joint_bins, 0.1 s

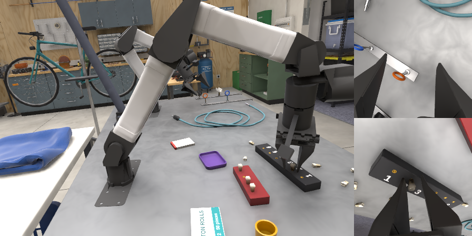R joints -5 34 78 64 76 -70, 477 -337 35, 8 23 -97, -91 41 2, 24. L joints -27 -27 144 39 64 91, 318 302 95, 53 -22 -82, -81 -42 -41, 75. Camera 257 -786 326, -7 94 -32, 100 4 -9

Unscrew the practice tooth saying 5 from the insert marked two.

128 125 131 119 133 167 80 128 128 128 128 128 128 255
